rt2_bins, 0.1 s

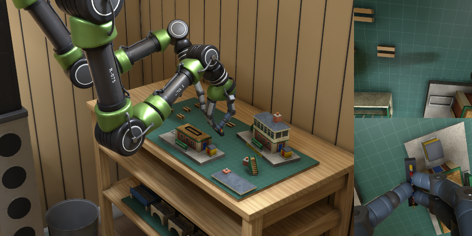R 515 -164 105, -7 2 -100, -97 23 7, 0, tips 0 -9 145, 12 8 146, -12 6 147. L 573 58 93, 0 0 -100, 0 -100 0, 126, tips 0 75 145, 12 -73 147, -12 -73 147. Base. Camera -471 -1318 862, 53 73 -44, 81 -59 -1

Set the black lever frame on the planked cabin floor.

0 121 140 126 128 128 138 254 128 128 128 128 128 128 128 128 128 128 128 128 128 128 128 0 128 128 128 128 128 128 128 128 128 128 128 128
